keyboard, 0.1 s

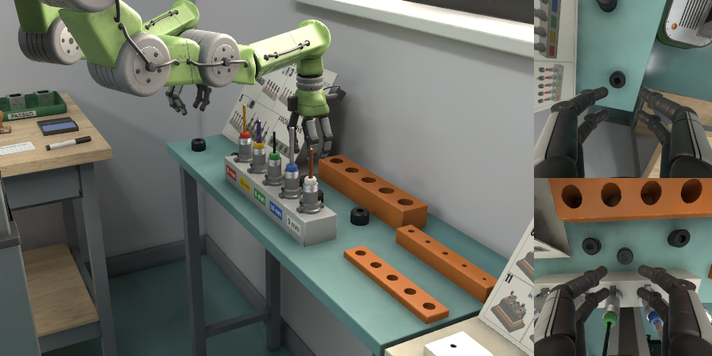R 93 519 1382, 1 100 1, 44 0 -90, 42, tips 18 -29 147, 18 29 147, -18 29 146, -18 -29 147. L -226 524 1755, 2 100 1, -79 2 -61, 42, tips 18 29 146, 18 -29 147, -18 -29 146, -18 29 146. Base. Camera 655, 0 39 92, 100 1 0

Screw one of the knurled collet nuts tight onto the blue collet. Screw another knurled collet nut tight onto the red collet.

R> d4 f2 w2 x1 L> d4 f2 w2 x1 B 1 0 0.0
